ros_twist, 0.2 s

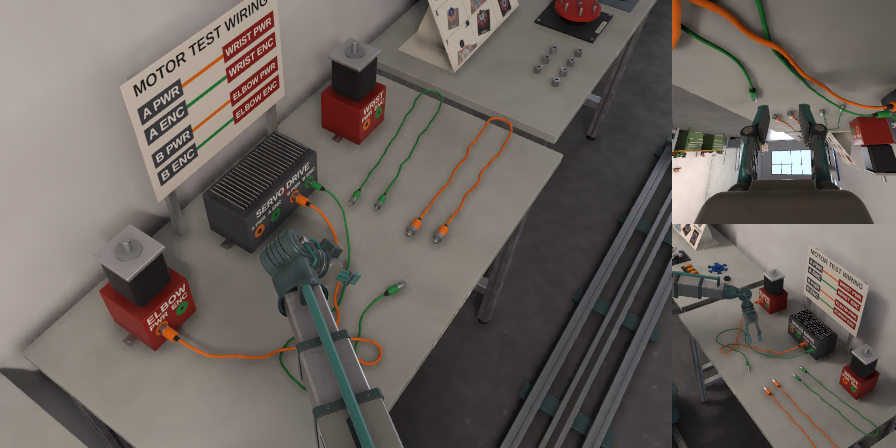R 535 -505 88, -12 -60 -79, 98 -20 1, 38. Base. Camera 111 112 1152, 37 -51 -77, -81 -58 0

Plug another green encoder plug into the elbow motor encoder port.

twist: {linear: {x: -0.083, y: 0.081, z: -0.016}, angular: {x: 0.02, y: 0.01, z: -0.81}}
gripper: {position: 0.038}
cmd_vel: {linear: {x: 0.000, y: 0.000}, angular: {z: 0.00}}
